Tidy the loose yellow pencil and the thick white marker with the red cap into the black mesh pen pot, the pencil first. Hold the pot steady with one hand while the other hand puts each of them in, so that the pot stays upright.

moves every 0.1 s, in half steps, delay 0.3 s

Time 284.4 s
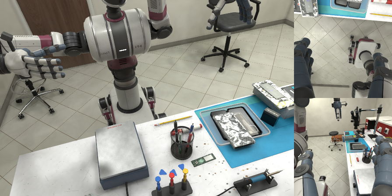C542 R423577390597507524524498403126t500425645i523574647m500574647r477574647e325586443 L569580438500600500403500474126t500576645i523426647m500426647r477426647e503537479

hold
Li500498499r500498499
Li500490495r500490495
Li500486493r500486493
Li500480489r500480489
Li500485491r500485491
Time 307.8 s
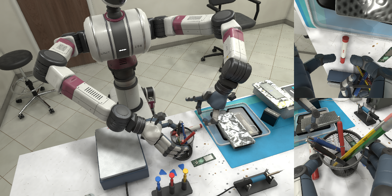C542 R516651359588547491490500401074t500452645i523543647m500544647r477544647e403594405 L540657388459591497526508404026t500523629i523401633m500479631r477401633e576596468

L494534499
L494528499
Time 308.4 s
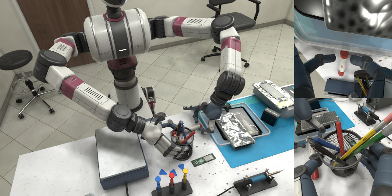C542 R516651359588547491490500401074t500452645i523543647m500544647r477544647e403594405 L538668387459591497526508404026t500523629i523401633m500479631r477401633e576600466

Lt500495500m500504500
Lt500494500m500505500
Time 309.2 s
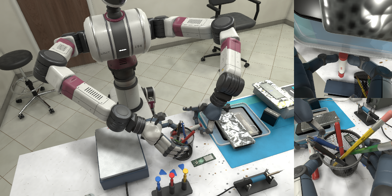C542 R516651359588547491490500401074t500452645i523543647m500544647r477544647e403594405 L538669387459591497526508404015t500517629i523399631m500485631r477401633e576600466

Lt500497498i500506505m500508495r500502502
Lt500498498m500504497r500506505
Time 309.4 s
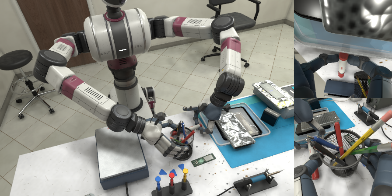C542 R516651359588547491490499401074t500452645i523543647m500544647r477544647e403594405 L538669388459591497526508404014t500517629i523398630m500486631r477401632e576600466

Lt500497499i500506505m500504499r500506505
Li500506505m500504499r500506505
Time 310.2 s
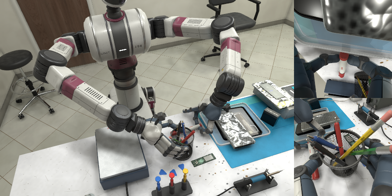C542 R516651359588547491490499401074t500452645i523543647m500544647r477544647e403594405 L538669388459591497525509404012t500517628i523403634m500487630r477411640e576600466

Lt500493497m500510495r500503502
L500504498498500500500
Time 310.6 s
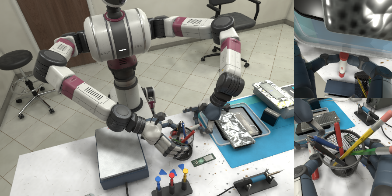C542 R516651359588547491490499401074t500452645i523543647m500544647r477544647e403594405 L538668388458591498525509404011t500516628i523406636m500488630r477411640e576600466

L496492499494504501500t500494497r500501500
L494480501489508502500r500504502
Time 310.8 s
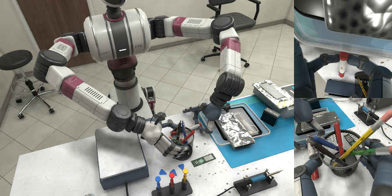C542 R516651359588547491490499401074t500452645i523543647m500544647r477544647e403594405 L538668388459591499525510404011t500516628i523407637m500487630r477413641e575600466

L491466502483514502500r500506503
L491456504477522503500t500495498m500509496
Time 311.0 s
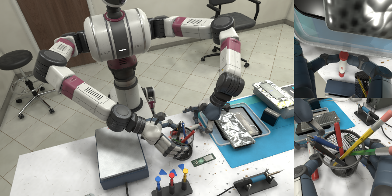C542 R516651359588547491490500401074t500452645i523543647m500544647r477544647e403594405 L537668388458591498524509403011t500516628i523409639m500487630r477413641e576600466

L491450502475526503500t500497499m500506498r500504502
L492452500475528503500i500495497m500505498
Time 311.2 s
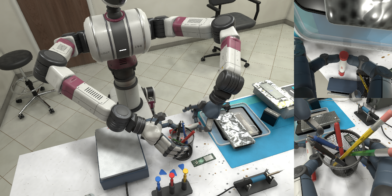C542 R516651359588547491490500401074t500452645i523543647m500544647r477544647e403594405 L537664388458590496519504402011t500516628i523415642m500488630r477416643e577599468

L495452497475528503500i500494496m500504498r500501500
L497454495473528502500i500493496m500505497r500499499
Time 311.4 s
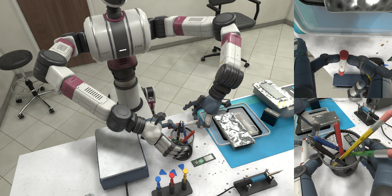C542 R516651359588547491490499401074t500452645i523543647m500544647r477544647e403594405 L536660388456590492512497401011t500516629i523416643m500488631r477419644e578598469

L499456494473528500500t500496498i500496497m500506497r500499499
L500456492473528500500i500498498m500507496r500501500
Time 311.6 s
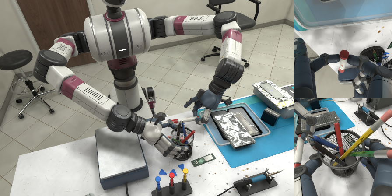C542 R516651359588547491490500401074t500452645i523543647m500544647r477544647e403594405 L535655388455588488502488401011t500516629i523415642m500488631r477420644e579597472

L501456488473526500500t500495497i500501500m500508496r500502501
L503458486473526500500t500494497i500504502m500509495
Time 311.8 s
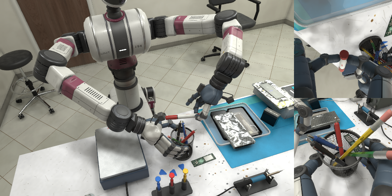C542 R516651359588547491490499401074t500452645i523543647m500544647r477544647e403594405 L535649387453587484489476404011t500516629i523411640m500488631r477419644e581596474

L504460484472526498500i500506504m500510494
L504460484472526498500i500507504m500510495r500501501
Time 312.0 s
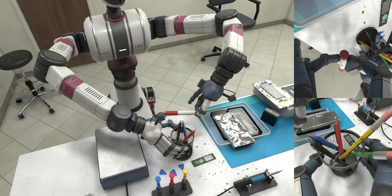C542 R516651359588547491490500401074t500452645i523543647m500544647r477544647e403594405 L535645387451585481482469407011t500516629i523411640m500488631r477420644e581596475

L506462483472526496500t500493496
L506464481472526496500i500502501
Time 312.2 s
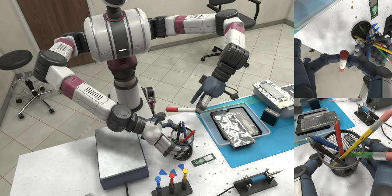C542 R516651359588547491490500401074t500452645i523543647m500544647r477544647e403594405 L535640384449583476470457415011t500516629i523414641m500488631r477421644e582596476

L505464479472524496500i500501500r500501500
L505466479470524495500
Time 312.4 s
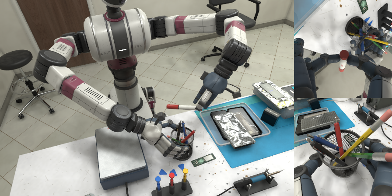C542 R516651359588547491490499401074t500452645i523543647m500544647r477544647e403594405 L536635383448581473462449423011t500516629i523418644m500488631r477421645e582596476

L505466477471524493500
L507468477471522493500i500503501
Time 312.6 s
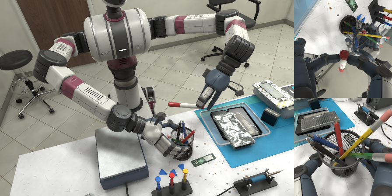C542 R516651359588547491490500401074t500452645i523543647m500544647r477544647e403594405 L536631380447579469454442433011t500516629i523419644m500488631r477422645e582596476

L505468477471522493500
L505468477471522491500
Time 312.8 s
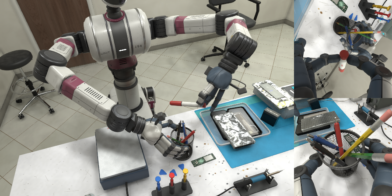C542 R516651359588547491490499401074t500452645i523543647m500544647r477544647e403594405 L537628378445576466447437444011t500516629i523419644m500488631r477423645e581596475

L504470474469522491500
L504470474469522491500
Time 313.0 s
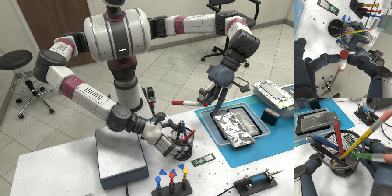C542 R516651359588547491490500401074t500452645i523543647m500544647r477544647e403594405 L537624375444574462441433456011t500516629i523421645m500488631r477422645e581596475

L503472476469520491500
L499474475470520489500
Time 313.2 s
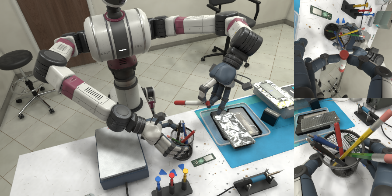C542 R516651359588547491490499401074t500452645i523543647m500544647r477544647e403594405 L538621372443571459435430469011t500516629i523422645m500488631r477422645e581596474

L497474475470520489500
L497474475470518489500
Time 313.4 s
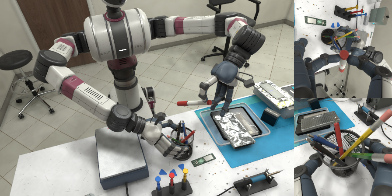C542 R516651359588547491490499401074t500452645i523543647m500544647r477544647e403594405 L538617370442568455431430482011t500516629i523422645m500488631r477422645e580596473

L497476475470518489500
L495478476470518487500
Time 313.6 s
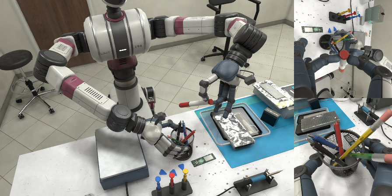C542 R516651359588547491490499401074t500452645i523543647m500544647r477544647e403594405 L538615367442566452427432496011t500516629i523422645m500488631r477422645e579597471

L491480475468518487500
L489480477469516485500
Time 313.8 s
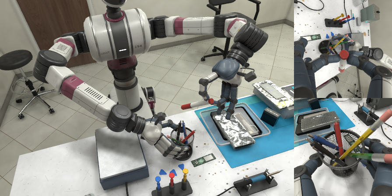C542 R516651359588547491490499401074t500452645i523543647m500544647r477544647e403594405 L538612364441563449424435508011t500516629i523422645m500488631r477422645e578597470

L488480479469516485500
L484482480469516485500
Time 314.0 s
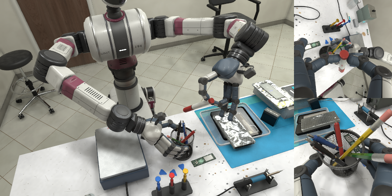C542 R516651359588547491490500401074t500452645i523543647m500544647r477544647e403594405 L537610361441559446422441521011t500516629i523422645m500488631r477422645e578598469

L482484480469516485500
L480484481469514485500
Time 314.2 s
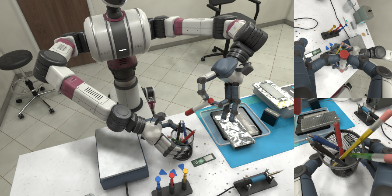C542 R516651359588547491490499401074t500452645i523543647m500544647r477544647e403594405 L535607359441557443420449532011t500516629i523422645m500488631r477422645e577598468

L477484483469514485500
L472486486469514483500
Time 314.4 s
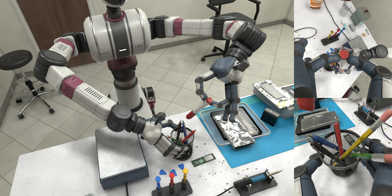C542 R516651359588547491490500401074t500452645i523543647m500544647r477544647e403594405 L533605357440553440420458542011t500516629i523422645m500488631r477422645e576599467

L468488487469512483500
L462488487471512483500
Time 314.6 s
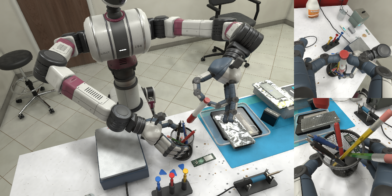C542 R516651359588547491490499401074t500452645i523543647m500544647r477544647e403594405 L531603355440549437420468551011t500516629i523422645m500488631r477422645e576600466

L459490489476510486500
L461492491483506492500
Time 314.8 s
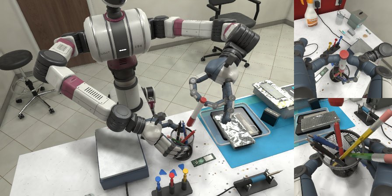C542 R516651359588547491490500401074t500452645i523543647m500544647r477544647e403594405 L528602353440546434421480558011t500516629i523422645m500488631r477422645e576601466

L476494497491502496500t500494497m500509496
L492498500t500496498m500506497
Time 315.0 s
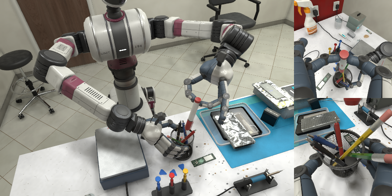C542 R516651359588547491490499401074t500452645i523543647m500544647r477544647e403594405 L524601352440544433422488562011t500516629i523422645m500488631r477422645e575601465

Li500498499m500505498r500498499
Li500497498r500496498
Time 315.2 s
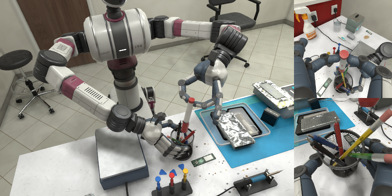C542 R516651359588547491490500401074t500452645i523543647m500544647r477544647e403594405 L520600352440542432423494564011t500516629i523422645m500488631r477422645e575601464

L500502500502500498500i500496498r500495498
L500508502508498492500i500496498
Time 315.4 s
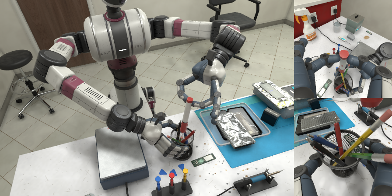C542 R516651359588547491490500401074t500452645i523543647m500544647r477544647e403594405 L520600352440541432423494564011t500516629i523422645m500488631r477422645e575601464

L502516502514496485500
L502526502511496486500
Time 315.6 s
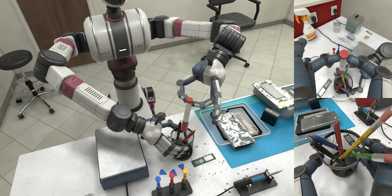C542 R516651359588547491490500401074t500452645i523543647m500544647r477544647e403594405 L520600352440542432423494564011t500516629i523419643m500488631r477419643e574601464

L502536502506498491500i500498499r500499499
L502544500503500497500
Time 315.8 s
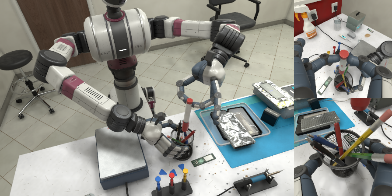C542 R516651359588547491490500401074t500452645i523543647m500544647r477544647e403594405 L520602352444548433422495562011t500516629i523417643m500488631r477417643e574599464

L500550500
L500552500
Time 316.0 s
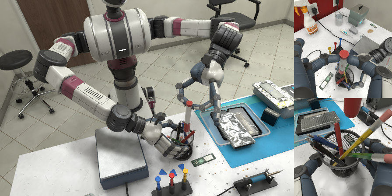C542 R516651359588547491490500401074t500452645i523543647m500544647r477544647e403594405 L520606352446552434421496561011t500516629i523417642m500488631r477417643e574599464

L500554500
L500556500
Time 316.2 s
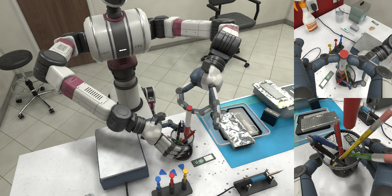C542 R516651359588547491490500401074t500452645i523543647m500544647r477544647e403594405 L520611352446552434421496562011t500516629i523416642m500488631r477417642e574601464

L500558500
L500556500
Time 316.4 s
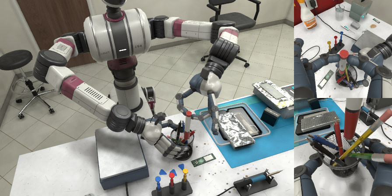C542 R516651359588547491490500401074t500452645i523543647m500544647r477544647e403594405 L520615352446552434421496562011t500516629i523416642m500488631r477416642e575602464

L500554500
L500550500
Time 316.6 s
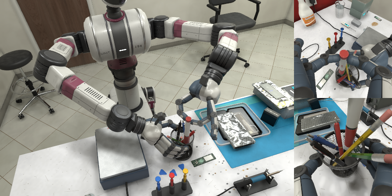C542 R516651359588547491490500401074t500452645i523543647m500544647r477544647e403594405 L520621352446552434421496562011t500516629i523416642m500488631r477416642e576605465

L500544500
L500538500
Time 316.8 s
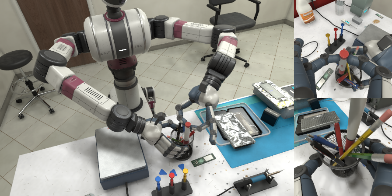C542 R516651359588547491490500401074t500452645i523543647m500544647r477544647e403594405 L520629352446552434421496562011t500516629i523416642m500488631r477416642e576609465

L500530500
L500522500
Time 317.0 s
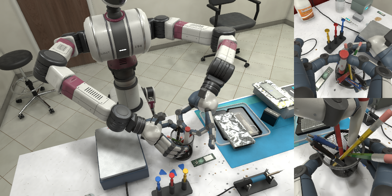C542 R516651359588547491490500401074t500452645i523543647m500544647r477544647e403594405 L520634352446552434421496562011t500516629i523416642m500488631r477416642e577611466

L502516500
L502510500
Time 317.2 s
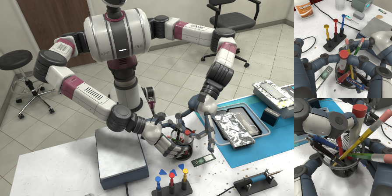C542 R516651359588547491490500401074t500452645i523543647m500544647r477544647e403594405 L520637352446552434421496562011t500516629i523416642m500488631r477416642e577613466

L500506500m500506497
Li500502501m500507497r500502501
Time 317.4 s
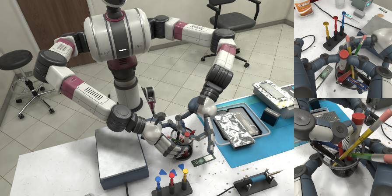C542 R516651359588547491490500401074t500452645i523543647m500544647r477544647e403594405 L520639352446552434421496562011t500516629i523416642m500488631r477416642e577614466

Lt500495498i500504502m500508496r500503502
Lt500496498i500503502m500506497
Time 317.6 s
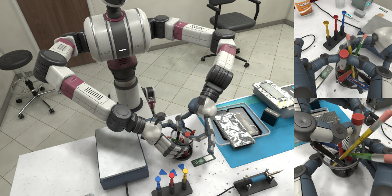C542 R516651359588547491490500401074t500452645i523543647m500544647r477544647e403594405 L520639352446552434421496562011t500516629i523416642m500488631r477416642e577614466

L502502500t500499499i500499500m500502499r500499500
L502500500t500501500i500497499m500499500r500498499
L502500502t500502500m500498500
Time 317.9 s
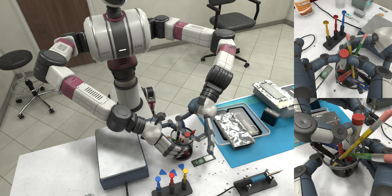C542 R516651359588547491490500401074t500452645i523543647m500544647r477544647e403594405 L520639352446552434421496562011t500516629i523418643m500488631r477418643e577614466

L502498502t500504500i500499499m500496500r500499499
Lt500505500m500495500
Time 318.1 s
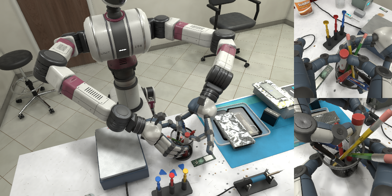C542 R516651359588547491490500401074t500452645i523543647m500544647r477544647e403594405 L521639352446552434421496562011t500516629i523417643m500488631r477418643e577614466

Li500491494m500494500r500490494
Li500487492r500488492
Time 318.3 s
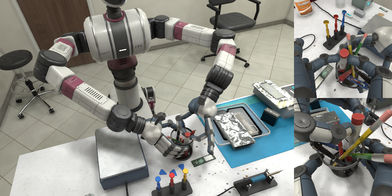C542 R516651359588547491490500401074t500452645i523543647m500544647r477544647e403594405 L521639353446552434421496562013t500517629i523416642m500486631r477417642e577614466

Lt500501500i500488492r500488492
Rt500504500 L502500502t500502500i500490492m500497499r500490493
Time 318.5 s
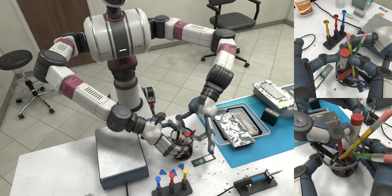C542 R516651359588547491490500401074t500452645i523543647m500544647r477544647e403594405 L521639353446552434421496562017t500519629i523416642m500484631r477417642e577614466

Rt500501500i500499500m500499500r500499500 L505496505i500493494
Rt500499500i500501500m500501500r500501500 L510490510r500494496
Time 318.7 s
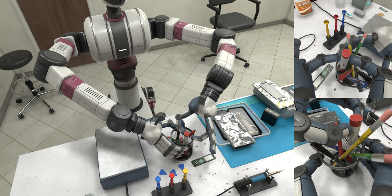C542 R516651359588547491490500401074t500452645i523543647m500544647r477544647e403594405 L521639353446552434421496562023t500521629i523406636m500481631r477408637e577614466

Rt500498500i500503500m500503500r500503500 L513484517
Rt500497500i500504500m500504500r500504500 L518480522
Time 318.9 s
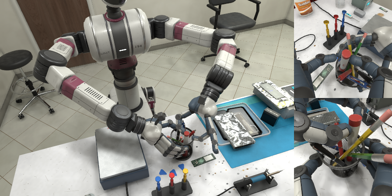C542 R516651359588547491490500401074t500452645i523543647m500544647r477544647e403594405 L521639353446552434421496562025t500522629i523402633m500479631r477402633e578614467

Rt500496500i500505500m500505500r500505500 L518478522i500499499r500499499
R498500500t500489500i500512500m500512500r500512500 L518476520
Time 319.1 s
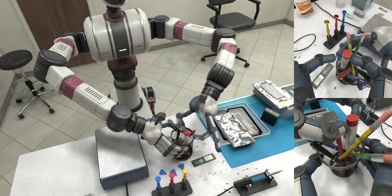C542 R516651359588547491490500401076t500451645i523544647m500544647r477544647e403594405 L522637354446552434421496561027t500523629i523399630m500478630r477398630e579613469

R489496502t500491500i500511500 L518470522
R479490503 L519462525
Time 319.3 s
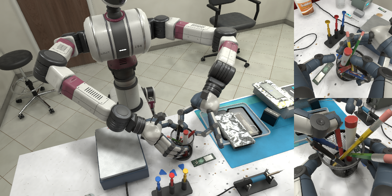C542 R516651359588547491490500401079t500450645i523546647m500546647r477547647e403594405 L524635357446552434421496561027t500523629i523398630m500478630r477399631e581612471

R466484505 L518448522
R456478504 L514438518
